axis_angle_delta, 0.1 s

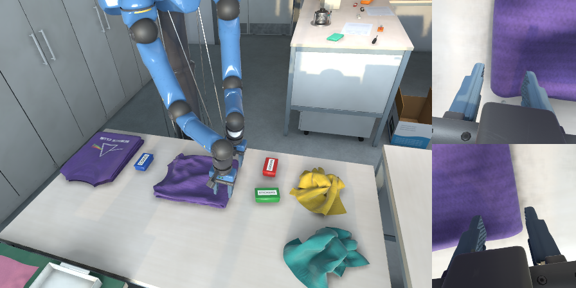R 620 -228 856, -4 -3 -100, 80 60 -5, 49. L 509 -91 856, -5 -3 -100, -80 -60 6, 47. Base. Camera 1271 -612 1713, -67 39 -63, 55 83 -8

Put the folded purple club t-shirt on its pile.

right position: 0.0 0.1 -1.2; rotation: -0.69 0.72 0.00 0.7
left position: 0.0 0.0 -1.2; rotation: -0.44 0.90 0.00 1.1
base: 0.0 0.0 0.0
